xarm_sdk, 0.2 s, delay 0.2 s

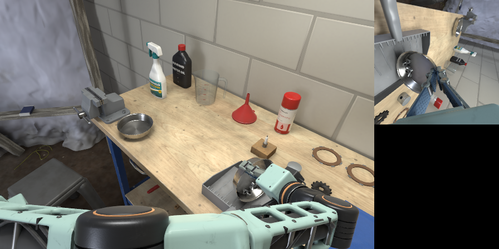R 589 -208 149, 38 79 -48, -33 60 73, 4. Camera 152 -419 657, 54 57 -62, 73 -69 1
arm.set_servo_cartesian([588.6, -208.4, 148.9, 123.1, 29.2, 171.8])
arm.set_gripper_position(27)

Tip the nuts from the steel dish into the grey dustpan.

arm.set_servo_cartesian([585.2, -221.4, 152.5, 111.0, 30.1, 165.5])
arm.set_gripper_position(0)
